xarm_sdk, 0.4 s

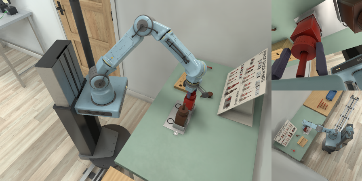R 593 -49 155, 0 0 -100, -58 -81 0, 58. Base. Camera 434 -776 925, -14 68 -72, 99 15 -4
arm.set_servo_cartesian([592.9, -48.8, 155.0, 179.9, -0.1, -35.5])
arm.set_gripper_position(685)
base.move(0.0, 0.0, 0.0)

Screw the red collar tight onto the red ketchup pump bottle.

arm.set_servo_cartesian([591.7, -51.6, 157.0, 179.9, 0.0, -34.2])
arm.set_gripper_position(710)
base.move(-0.1, 0.0, 0.0)
